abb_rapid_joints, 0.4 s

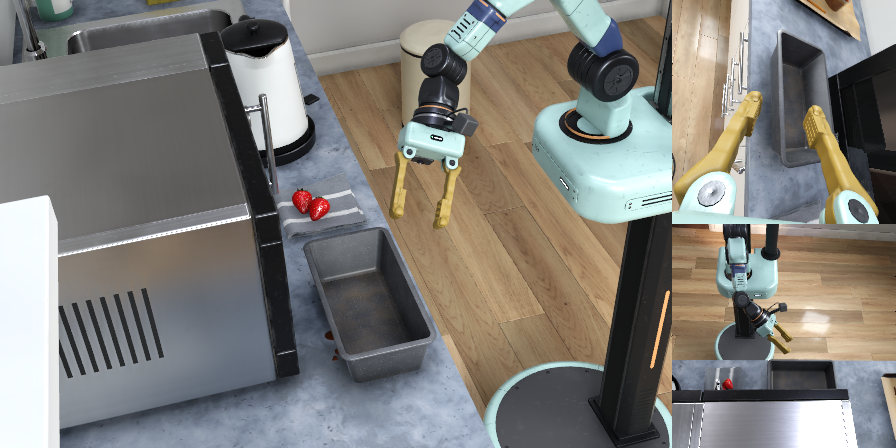R joints -6 22 112 82 41 36, 422 186 132, 40 70 -59, 91 -22 35, 49. Torso joints 743. Camera 730 1159 923, -15 -77 -62, -97 24 -7
MoveAbsJ [-6.1,22.1,112.2,81.7,41.3,35.8], vmax, fine, tool0;
g_MoveTo 48.6;
Set_torso [743.1];

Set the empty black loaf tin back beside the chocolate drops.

MoveAbsJ [-3.4,16.4,115.2,76.9,44.0,39.6], vmax, fine, tool0;
